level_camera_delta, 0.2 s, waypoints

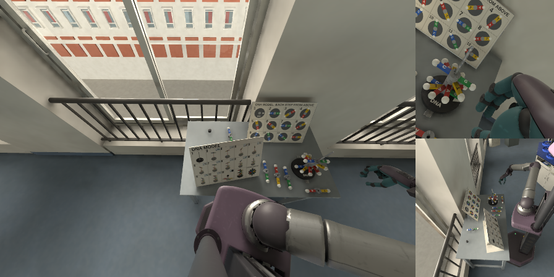R 722 636 161, -9 100 0, -1 0 100, 21, tips 15 29 124, 23 64 125, 6 64 125, -10 41 66, -21 39 60. Base. Camera 922, 0 86 51, 100 0 0

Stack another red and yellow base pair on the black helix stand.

R500654499500500500499t500500500i500500500m500500500r500500500l500500500 B501499500
